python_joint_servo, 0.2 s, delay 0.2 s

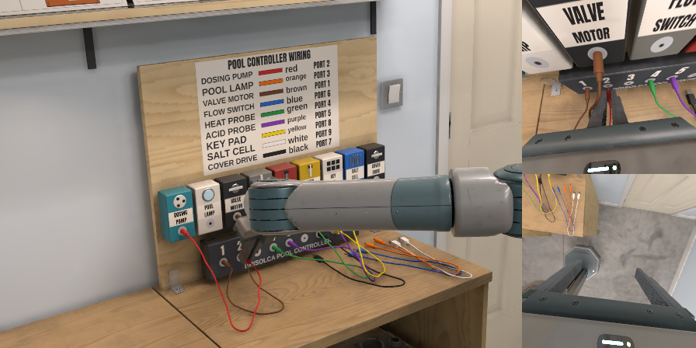R joints -9 135 42 93 -41 108 -147, 424 -377 560, 0 0 -100, 0 -100 0, 128. L joints 87 50 -102 87 59 -49 53, 804 378 67, 60 1 -80, 2 -100 0, 11. Torso joints 668. Base. Camera -643 1184 783, 82 -49 -29, -53 -85 -5
right.servo_j([-0.162, 2.350, 0.739, 1.629, -0.722, 1.886, -2.568])
right.gripper.move(0.128)
left.servo_j([1.525, 0.874, -1.788, 1.525, 1.037, -0.860, 0.926])
left.gripper.move(0.011)
torso.move(0.668)
base.move(0.000, 0.000, 0.000)

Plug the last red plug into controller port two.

right.servo_j([-0.167, 2.353, 0.739, 1.625, -0.723, 1.885, -2.570])
left.servo_j([1.517, 0.835, -1.779, 1.442, 1.074, -0.841, 0.874])
left.gripper.move(0.006)
